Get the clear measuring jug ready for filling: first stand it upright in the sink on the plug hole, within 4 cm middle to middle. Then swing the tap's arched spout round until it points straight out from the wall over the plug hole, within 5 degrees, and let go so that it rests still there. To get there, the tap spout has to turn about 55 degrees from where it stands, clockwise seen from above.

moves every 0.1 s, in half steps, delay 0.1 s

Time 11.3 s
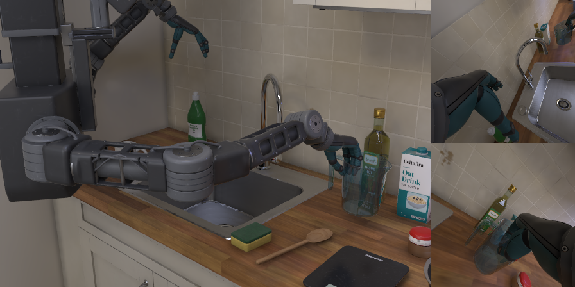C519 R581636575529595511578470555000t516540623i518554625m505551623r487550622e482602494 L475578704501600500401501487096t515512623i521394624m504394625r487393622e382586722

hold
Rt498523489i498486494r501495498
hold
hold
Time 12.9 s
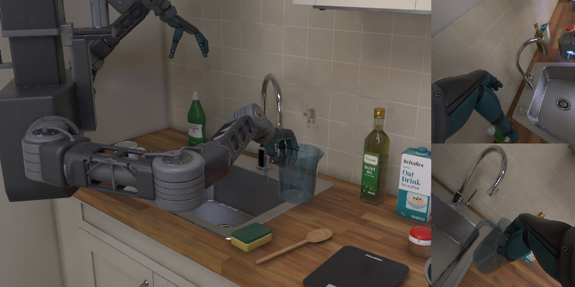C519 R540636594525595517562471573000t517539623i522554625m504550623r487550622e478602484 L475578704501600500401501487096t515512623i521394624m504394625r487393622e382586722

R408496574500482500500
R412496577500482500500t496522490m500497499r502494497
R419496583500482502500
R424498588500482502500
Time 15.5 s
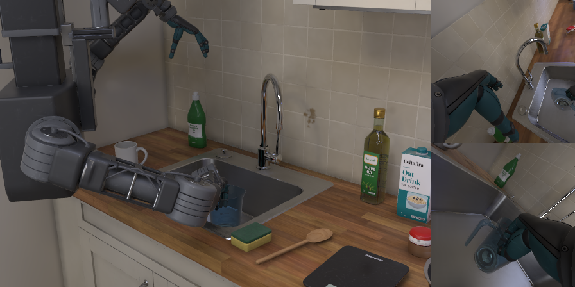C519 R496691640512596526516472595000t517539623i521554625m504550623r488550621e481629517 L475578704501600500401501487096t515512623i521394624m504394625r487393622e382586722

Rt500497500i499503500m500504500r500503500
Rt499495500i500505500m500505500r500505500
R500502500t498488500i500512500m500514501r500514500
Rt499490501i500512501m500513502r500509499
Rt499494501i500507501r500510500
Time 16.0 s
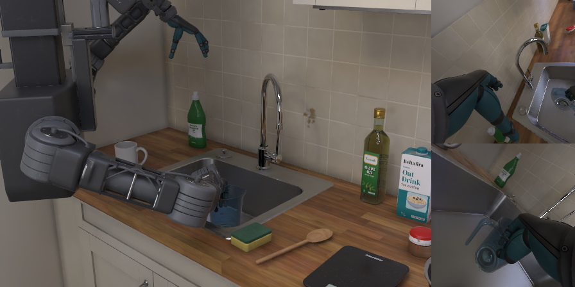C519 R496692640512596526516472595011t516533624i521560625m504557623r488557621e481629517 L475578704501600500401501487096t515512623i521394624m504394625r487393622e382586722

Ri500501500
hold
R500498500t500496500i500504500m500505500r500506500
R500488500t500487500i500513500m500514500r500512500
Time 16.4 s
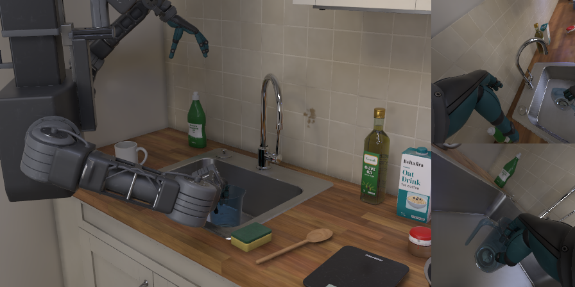C519 R496692640512596526516472595025t515527625i521567625m504566625r488567621e481629517 L475578704501600500401501487096t515512623i521394624m504394625r487393622e382586722

R500472500r500512500
R500446500502504502500r500509500
R500424500501508504500
R502410500505518507500
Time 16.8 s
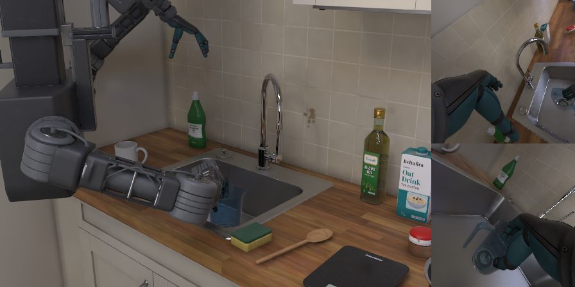C519 R496688640512596526517472595048t515515625i521579625m504579625r488578621e482627516 L475578704501600500401501487096t515512623i521394624m504394625r487393622e382586722

R504408499508526512500
R511410494511532515500
R520410492511534517500
R529422490511534517500
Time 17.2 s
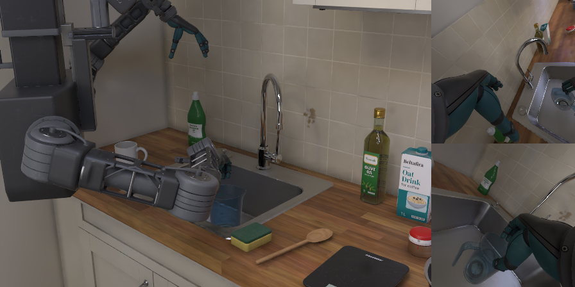C519 R496668640509595529534470589051t515514625i521580625m504580625r488581621e483624513 L475578704501600500401501487096t515512623i521394624m504394625r487393622e382586722

R533436489511534515500
R537444488511532515500
R544442487509532514500
R550440484509534514500
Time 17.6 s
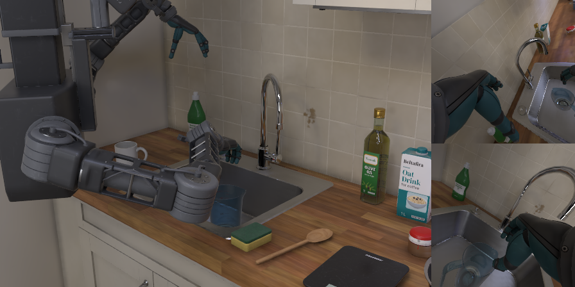C519 R503654638506594535557468576051t515514625i521580625m504580625r488581621e483623511 L475578704501600500401501487096t515512623i521394624m504394625r487393622e382586722

R551440482511534515500
R551440480511534515500
R553438481511534517500
R553438481509534516500
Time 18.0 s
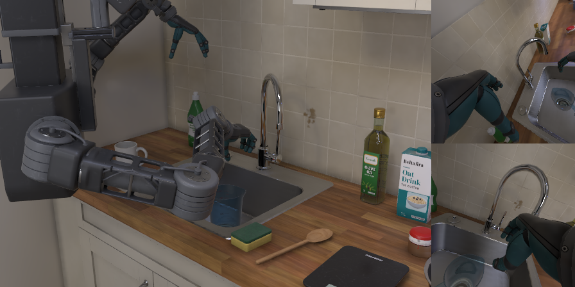C519 R511643635505592540574470560051t515514625i521580625m504580625r488581621e483620510 L475578704501600500401501487096t515512623i521394624m504394625r487393622e382586722

R553438481509534514500
R553438483509534514500
R553438483511534515500
R553438483511532515500
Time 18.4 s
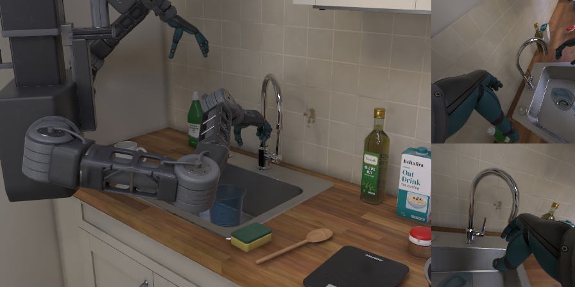C519 R522631631505589545589476539051t515514625i521580625m504580625r488581621e485616512 L475578704501600500401501487096t515512623i521394624m504394625r487393622e382586722

R551440482511532515500
R548444484509534514500
R543450489509534514500
R542452495509534514500
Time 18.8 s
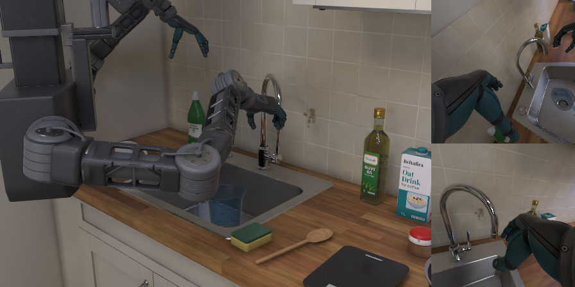C519 R533618628506586550597484516051t515514625i521580625m504580625r488581621e486610515 L475578704501600500401501487096t515512623i521394624m504394625r487393622e382586722

R542456505511532515500
R537466528509532514500
R528480551508528512500
R519492563505520507500e492462574 Le500500500
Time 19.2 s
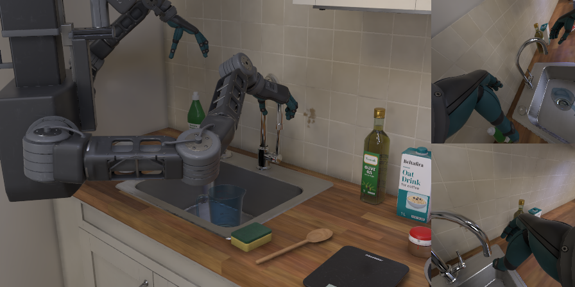C519 R542608629509583555599496489051t515514625i521580625m504580625r488581621e486604524 L475578704501600500401501487096t515512623i521394624m504394625r487393622e382586722

R514496558503510503500t500504500i500496500m500496500r500496500e490466563
R511498545502504500500t500506499i500498500m500499500e491472549
R507500534t500503500i500497500m500497500e491482531
R504500519t500504500i500498500m500499500
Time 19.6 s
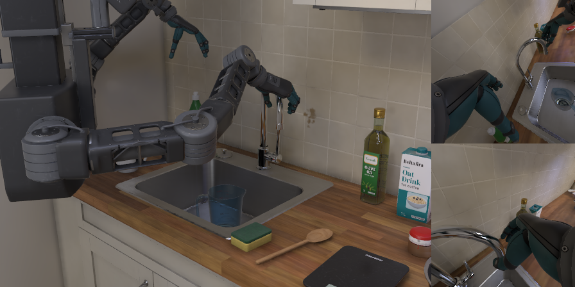C519 R546607640511582556598501480046t515517624i521577625m504578625r488578621e484598537 L475578704501600500401501487096t515512623i521394624m504394625r487393622e382586722

Rt500499500i501500500m500501500
Ri501500500m500499500
Rt500505500i500494500m500494500r500494500
Rt500511500i500488500m500488500r500488500
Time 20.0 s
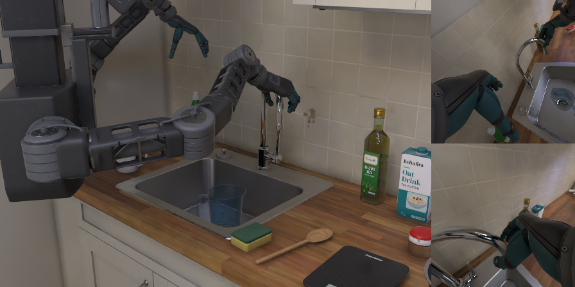C519 R546607643511582556598500480043t515519624i521577625m504578625r488577621e484596539 L475578704501600500401501487096t515512623i521394624m504394625r487393622e382586722

Rt500511500i500488500m500488500r500488500
Rt500511500i500488500m500488500r500488500
Rt500508500i500495500m500495500r500495500
Rt500499500i500497500m500499500r500494500
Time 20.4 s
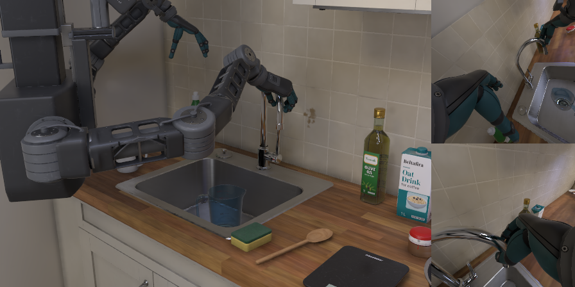C519 R546607643511582556598500480022t515528624i521565625m504566625r488565622e484596539 L475578704501600500401501487096t515512623i521394624m504394625r487393622e382586722

Rt500504498i500499499m500498499r500497500
Rt501509497i500496498m500496498
Rt501514496i499494498m500495498
Rt501512496
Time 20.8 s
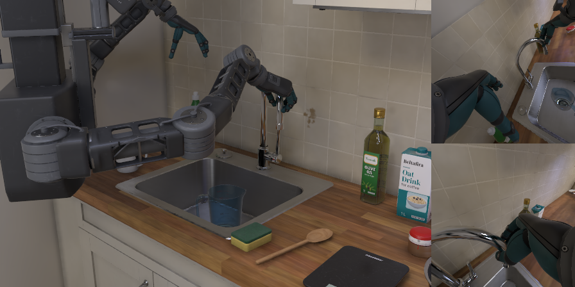C519 R546607643511582556598500480016t515531624i521559625m504564625r488558622e484596539 L475578704501600500401501487096t515512623i521394624m504394625r487393622e382586722

Rt500508498i500496499r500498499
Rt500510498
Rt501511497i500495498m501494498
Rt501513496
Rt501512496r500499500
Rt501513496m500494498
R500498500
R500496500t500508498i500497500m500495499
Rt500510497i500497499m500495498
Rt500511497i499495499r501498499
Rt500509498i499497499m500495498
Rt501510497
R494498499500502500500t501513496i500495498m500494498
R484498497r500499500
R464498496500506500500
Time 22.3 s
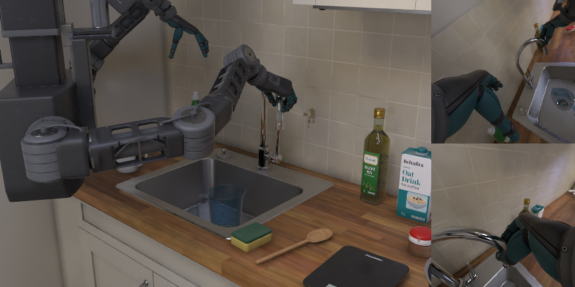C519 R546607643512582556598500479016t515530624i521559625m504564625r488558621e484596539 L475578704501600500401501487096t515512623i521394624m504394625r487393622e382586722

R442498496500508500500
R426498500500510500500r500498499
R419498505502510500500
R417498513502510502500
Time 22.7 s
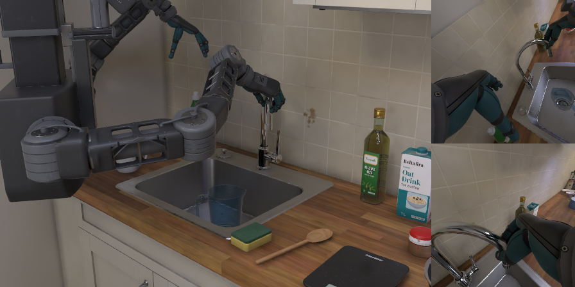C519 R538607642515582555597499475015t516531624i521559625m503563625r488558621e484596537 L475578704501600500401501487096t515512623i521394624m504394625r487393622e382586722

R420496520500510502500e494480519
R423496526500512502500e489454524
R423496533500512500500t497512496e483438529
R426496537500510500500e477436538
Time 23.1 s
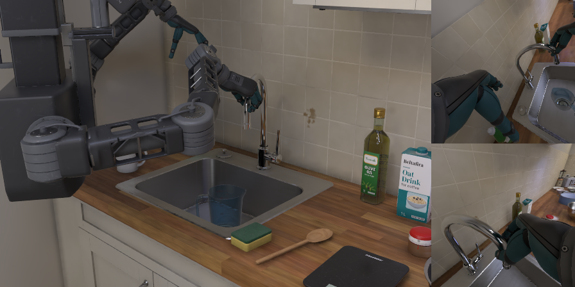C519 R520607646519582554594500467014t517532624i521558624m503563625r488557621e483592540 L475578704501600500401501487096t515512623i521394624m504394625r487393622e382586722

R434496541500510502500e472438545
R447496536500508502500e473450541
R463496527t496510497i500494498m501495498e477460530
R481498514500502500500t498505499i500496499m500497499e486476517
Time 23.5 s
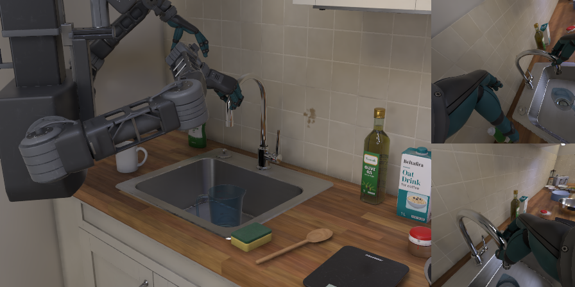C519 R507607654523582553592500460014t518533624i521560625m503563625r488557621e478581549 L475578704501600500401501487096t515512623i521394624m504394625r487393622e382585722

R490498506t500499500i500499500m500499500r500501500
Rt500498500i500502500m500502500r500503500
Rt500496500i500503500m500504500r500505500
Rt499490500i500511500m500510500r500513500
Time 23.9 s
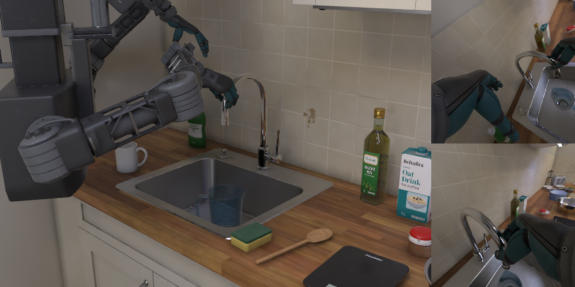C519 R505607656524582552591500459017t518531624i521562625m503564626r488558621e476578551 L475578704501600500401501487096t515512623i521394624m504394625r487393622e382586722

Rt498489500i499513499m500510499
Rt498492500i499510500m500506500r500511501
Rt498497500i500503500r500506501
hold
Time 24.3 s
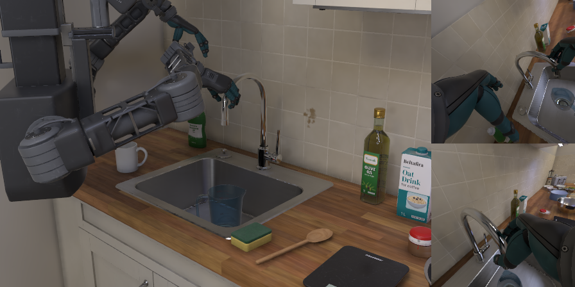C519 R505607656524582552591500459039t516520624i521574625m503574625r488571621e476578551 L475578704501600500401501487096t515512623i521394624m504394625r487393622e382586722

hold
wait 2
R496500489t500488500i500512500m501512500r500512500
R489500475t500476500i500523500m501520500r500519501e503480476
R482498453t500478500m500521500r500518500e508470455
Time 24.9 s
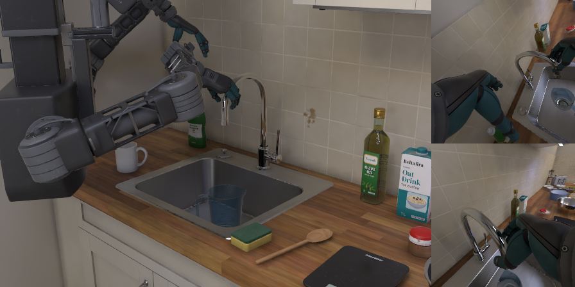C519 R505607656524582552591500459040t515519624i521574625m503574625r488574622e477578550 L475578704501600500401501487096t515512623i521394624m504394625r487393622e382586722

R476498431i500513500m500514500r500514499e514474437
R483500410t500495500e520486418
R491502400
R508500395
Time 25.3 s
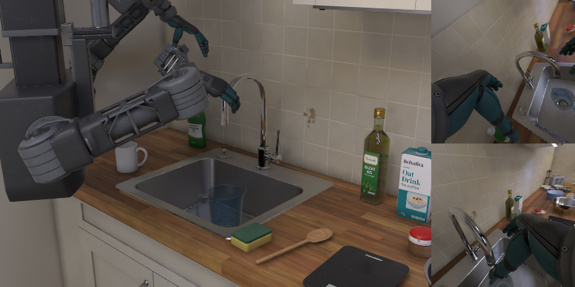C519 R501607646524582553591500459087t515496624i521598626m504598626r487596622e479573538 L475578704501600500401501487096t515512623i521394624m504394625r487393622e382586722

R520500396
R527502405
R526502418
R519500441
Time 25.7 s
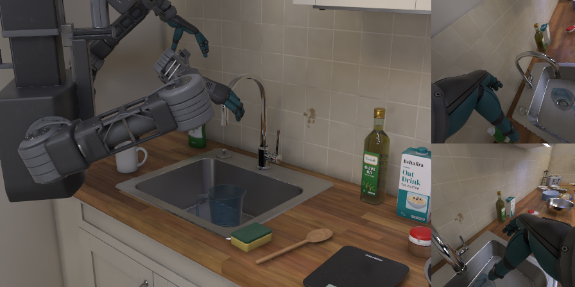C519 R503607625524581553591500459089t515495625i521599626m504599626r487599621e482574518 L475578704501600500401501487096t515512623i521394624m504394625r487393622e382586722

R512500462
R506500483
hold
hold
